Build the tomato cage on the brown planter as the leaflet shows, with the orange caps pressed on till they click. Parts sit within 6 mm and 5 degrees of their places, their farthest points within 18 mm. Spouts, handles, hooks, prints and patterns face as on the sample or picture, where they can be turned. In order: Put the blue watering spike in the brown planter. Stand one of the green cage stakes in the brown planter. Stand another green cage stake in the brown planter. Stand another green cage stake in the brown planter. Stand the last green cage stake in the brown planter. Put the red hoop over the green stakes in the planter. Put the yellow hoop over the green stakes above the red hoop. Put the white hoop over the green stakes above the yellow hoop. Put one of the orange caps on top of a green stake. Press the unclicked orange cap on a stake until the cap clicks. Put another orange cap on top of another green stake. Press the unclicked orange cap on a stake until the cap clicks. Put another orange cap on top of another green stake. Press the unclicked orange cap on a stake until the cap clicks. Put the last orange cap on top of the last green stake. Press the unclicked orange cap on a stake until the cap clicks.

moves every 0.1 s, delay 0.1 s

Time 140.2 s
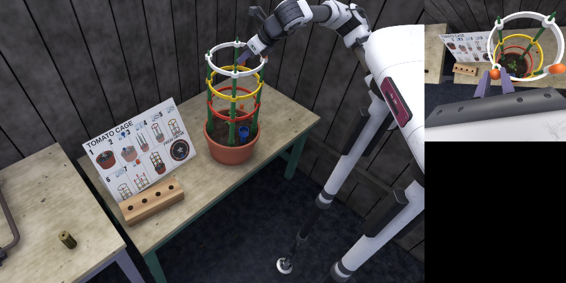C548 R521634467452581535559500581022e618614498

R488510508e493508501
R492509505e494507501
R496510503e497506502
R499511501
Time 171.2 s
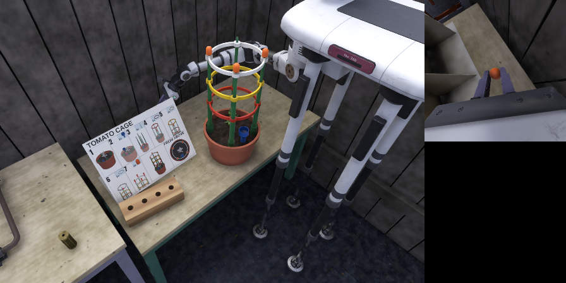C548 R429747536439575474460499592022e548692578

R540450497500490499500
R541450496500490500500
R541450496500490500500
R541449497500489500500
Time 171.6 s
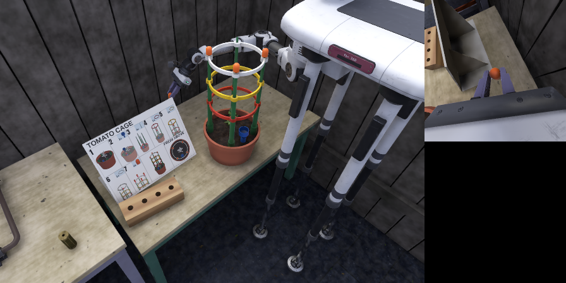C548 R446726535444575466448499585022e562682586

R541449497500489500500
R541450497499490500500
R541450497499490500500
R541450497500490500500
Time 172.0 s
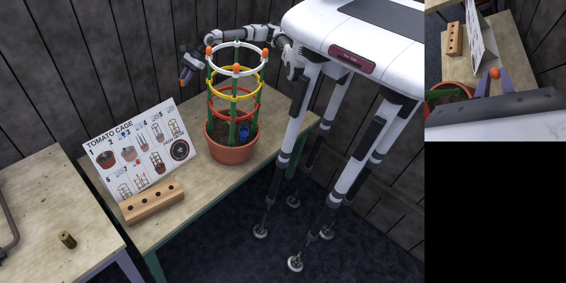C548 R463705534449576459437500578022e575673591

R541449497500490500500
R541449497499490500500
R542450497499490500500
R542450498500490499500
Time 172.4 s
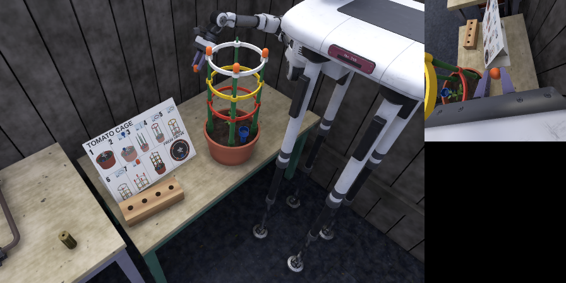C548 R480684533455575452427500569022e586666592

R541449498500489499500
R541449497500489500500
R541450497499490500500
R542450497499490500500
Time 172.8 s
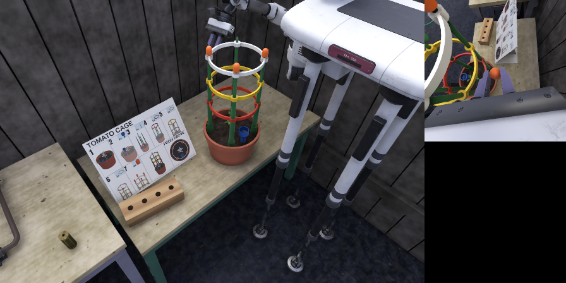C548 R497663532462576447418499558022e594660592

R542449497499490500500
R542451495500490500500
R540457492500491500500
R537464490500491500500
